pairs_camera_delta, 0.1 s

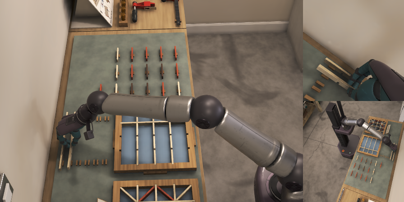R -286 150 1468, -2 64 77, -100 1 -3, 1, tips 15 39 124, 23 55 125, 6 55 125, -10 40 63, -21 39 57. Base. Camera 1254, -2 -64 -77

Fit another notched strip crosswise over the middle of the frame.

position x=+0 y=-12 z=-14 grip=-1 thumb thumb_x=+2 thumb_y=+16 thumb_z=-6 index index_x=-2 index_y=-8 index_z=-3 middle middle_x=+0 middle_y=-9 middle_z=-4 ring ring_x=+0 ring_y=+0 ring_z=-3 little little_x=+1 little_y=+1 little_z=-3 | base forward=+0 left=+0 turn_left=+0.0
